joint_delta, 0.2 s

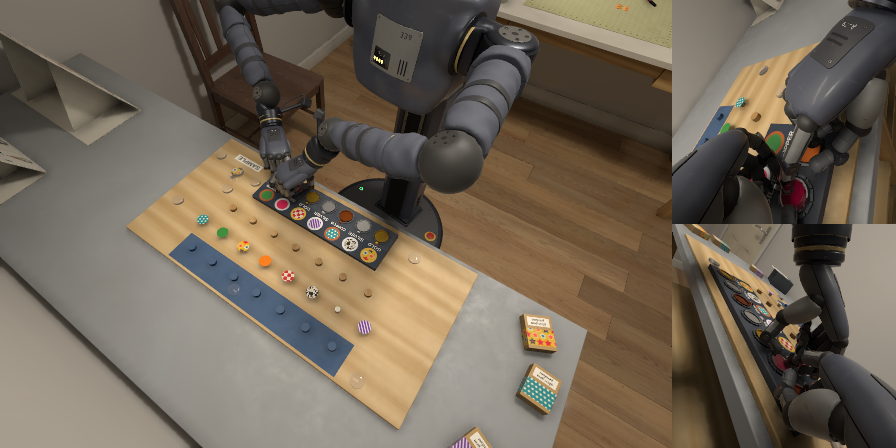R joints 54 67 -94 129 13 -19 48, 397 -112 826, 21 29 -93, 56 75 36, 0, tips 33 78 94, 30 113 119, 5 41 64, -10 37 58, -22 37 55. L joints 94 16 -119 117 38 -54 88, 426 -49 844, 1 0 -100, -79 61 -1, 20, tips 16 -22 107, 17 -71 108, 6 -43 74, -10 -40 66, -21 -39 59. Torso joints 665. Base. Camera 785 421 1582, -41 -36 -84, -67 74 1

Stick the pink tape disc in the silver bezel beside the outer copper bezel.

R513494485496504490501500t500500500i498491504m500500501r500500501l501500501 L501499500499503501498499t501498498i500500500m500500500r500500500l500500500
